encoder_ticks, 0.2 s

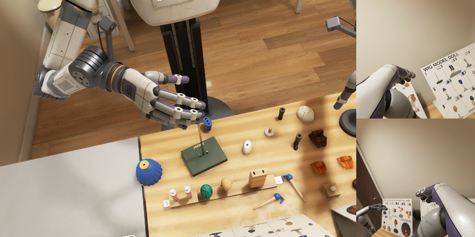R joints 34 40 -27 125 -118 43 -119, 508 -38 437, 4 91 -42, 94 11 31, 96, tips 15 -12 123, 21 106 124, 4 106 125, -13 107 122, -28 104 102. L joints 9 63 -8 114 68 -32 17, 572 299 311, 41 -42 -81, -85 13 -51, 96, tips 15 12 123, 21 -106 124, 4 -106 125, -13 -107 122, -28 -104 102. Torso joints 766. Base. Camera 855 -56 861, -57 -3 -82, 16 97 -15
2438,2503,1736,3475,705,2542,689,96,15,-12,123,21,106,124,4,106,125,-13,107,122,-28,104,102,2151,2761,1953,3340,2817,1685,2238,96,15,12,123,21,-106,124,4,-106,125,-13,-107,122,-28,-104,102,766,0,0,2048

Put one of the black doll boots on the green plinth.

2436,2504,1736,3475,705,2540,688,96,15,-12,123,21,106,124,4,106,125,-13,107,122,-28,104,102,2116,2732,1977,3328,2950,1607,2251,96,15,12,123,21,-106,124,4,-106,125,-13,-107,122,-28,-104,102,767,0,0,2048
